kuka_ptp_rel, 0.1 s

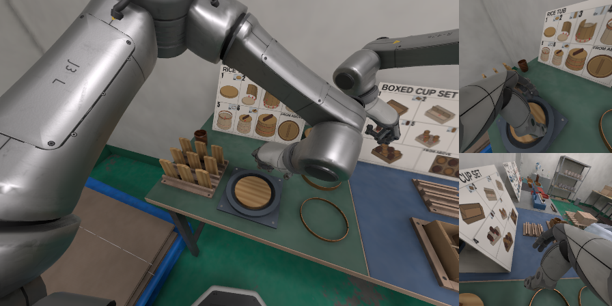R joints 111 62 -117 83 -88 101 -17, 627 -399 163, 25 -19 -95, -58 -81 1, 68, tips 12 9 134, 25 93 136, 7 93 135, -11 43 71. L joints 122 17 -97 104 -94 90 -12, 479 -90 123, 27 -19 -94, -60 -80 -1, 67, tips 12 -9 134, 26 -92 136, 7 -92 136, -11 -44 71. Torso joints 593. Base. Head 6 43. Camera 139 9 496, 72 8 -69, 11 -99 0

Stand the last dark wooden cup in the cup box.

R: GRIP(67.2)
L: GRIP(66.9)
SET_base({forward 4.6, left 18.4, turn_left 0.52})
